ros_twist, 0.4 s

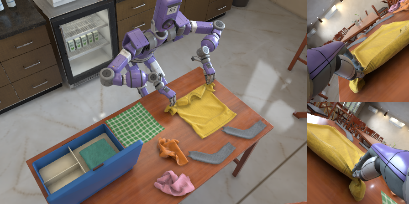R 508 -185 63, 32 9 -94, 91 26 33, 0, tips 16 42 125, 22 52 126, 5 50 126, -12 47 122. L 509 147 64, 33 -9 -94, -90 26 -34, 0, tips 17 -37 126, 22 -51 126, 9 -51 126, -12 -47 122. Base. Camera 1343 -1045 1486, -49 41 -77, 61 79 3

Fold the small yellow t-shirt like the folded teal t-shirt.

right_twist: {linear: {x: -0.073, y: -0.003, z: -0.037}, angular: {x: -0.11, y: 0.28, z: 0.23}}
right_gripper: {position: 0.000}
right_thumb: {thumb_x: 0.000, thumb_y: 0.000, thumb_z: 0.000}
right_index: {index_x: 0.000, index_y: 0.000, index_z: 0.000}
right_middle: {middle_x: 0.000, middle_y: 0.000, middle_z: 0.000}
right_ring: {ring_x: 0.000, ring_y: 0.000, ring_z: 0.000}
left_twist: {linear: {x: -0.074, y: 0.002, z: -0.037}, angular: {x: 0.11, y: 0.28, z: -0.24}}
left_gripper: {position: 0.000}
left_thumb: {thumb_x: 0.000, thumb_y: 0.000, thumb_z: 0.000}
left_index: {index_x: 0.000, index_y: 0.000, index_z: 0.000}
left_middle: {middle_x: 0.000, middle_y: 0.000, middle_z: 0.000}
left_ring: {ring_x: 0.000, ring_y: 0.000, ring_z: 0.000}
cmd_vel: {linear: {x: 0.000, y: 0.000}, angular: {z: 0.000}}
